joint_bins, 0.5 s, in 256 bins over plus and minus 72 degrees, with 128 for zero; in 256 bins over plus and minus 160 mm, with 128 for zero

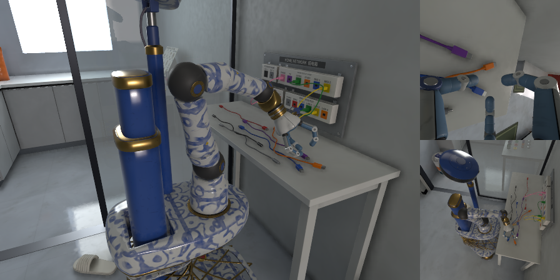R joints -40 -32 -28 138 -58 61 138, 369 -121 62, 44 -47 -77, -25 -88 39, 44, tips 0 -30 134, 26 15 134, -26 15 133. Torso joints 261. Base. Camera -255 -726 443, 37 84 -39, 91 -41 -1

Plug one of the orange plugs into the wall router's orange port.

128 132 128 127 131 124 137 36 128 134 128 121 124 128 134 124 127 128 128 128 128
